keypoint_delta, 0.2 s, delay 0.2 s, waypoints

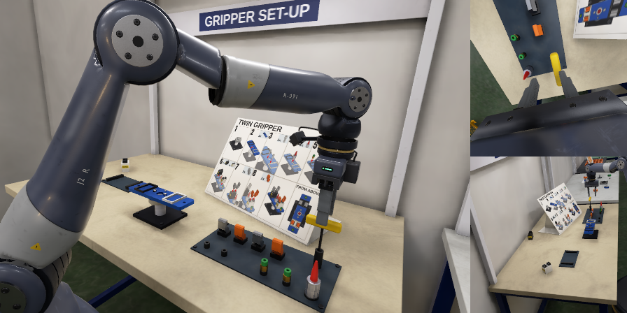R 190 231 464, -1 100 0, 51 0 86, 42. Base. Camera 373, 1 26 97, 100 -5 0

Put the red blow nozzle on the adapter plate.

R472549438505501498494501503 B500500500
